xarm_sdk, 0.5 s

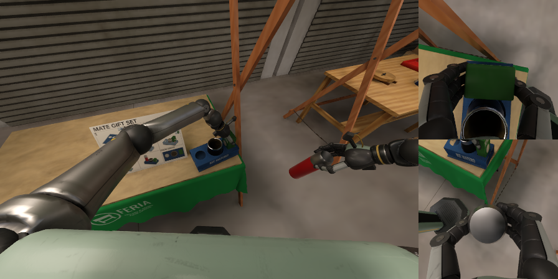R 424 -436 268, 34 46 -82, 81 -58 1, 51, tips 0 -36 145, 23 23 146, 0 33 147, -23 30 146. L 655 -99 109, 24 -41 -88, -88 -48 -2, 69, tips 0 46 145, 23 -41 147, 0 -41 147, -23 -41 147. Base. Head 2 52. Camera 131 -1 759, 61 2 -79, 3 -100 0
right.set_servo_cartesian([423.5, -435.7, 268.2, 179.1, -35.1, 54.8])
right.set_gripper_position(345)
right.move_thumb(0.0, -35.5, 144.8)
right.move_index(23.0, 23.1, 146.3)
right.move_middle(0.0, 33.4, 146.6)
right.move_ring(-23.0, 29.8, 145.7)
left.set_servo_cartesian([654.7, -98.5, 109.2, -178.7, -28.4, -62.2])
left.set_gripper_position(467)
left.move_thumb(0.0, 46.1, 145.0)
left.move_index(23.0, -41.0, 146.6)
left.move_middle(0.0, -40.8, 146.7)
left.move_ring(-23.0, -40.8, 146.6)
base.move(0.0, 0.0, 0.0)
head.move(1.9, 52.0)

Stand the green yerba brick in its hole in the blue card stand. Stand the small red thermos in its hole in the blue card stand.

right.set_servo_cartesian([422.9, -435.2, 269.4, 179.0, -35.1, 54.9])
right.set_gripper_position(246)
right.move_thumb(0.0, -14.5, 139.0)
right.move_index(23.0, 13.1, 142.9)
right.move_middle(0.0, 19.8, 144.3)
right.move_ring(-23.0, 16.8, 142.5)
left.set_servo_cartesian([657.5, -98.4, 92.9, -179.8, -27.6, -61.7])
left.set_gripper_position(368)
left.move_thumb(0.0, 24.0, 142.1)
left.move_index(23.0, -28.5, 145.5)
left.move_middle(0.0, -26.4, 145.2)
left.move_ring(-23.0, -27.4, 145.2)
base.move(-0.1, 0.0, 0.0)
